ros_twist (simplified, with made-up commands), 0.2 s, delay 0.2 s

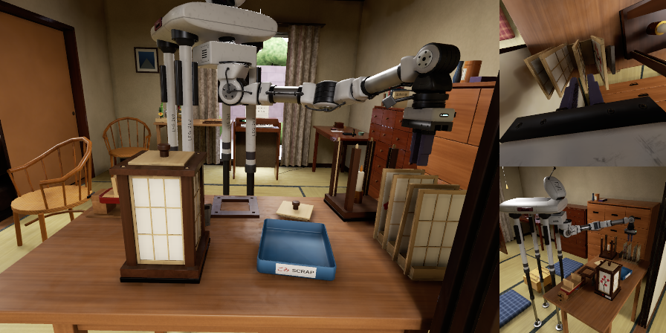R 886 165 240, 4 -2 -100, -86 51 -4, 19. Base. Camera 1209 -497 386, -83 49 -27, 50 86 3

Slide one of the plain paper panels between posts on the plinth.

twist: {linear: {x: 0.009, y: -0.008, z: -0.080}, angular: {x: 0.00, y: 0.00, z: 0.02}}
gripper: {position: 0.019}
cmd_vel: {linear: {x: 0.000, y: 0.000}, angular: {z: 0.00}}
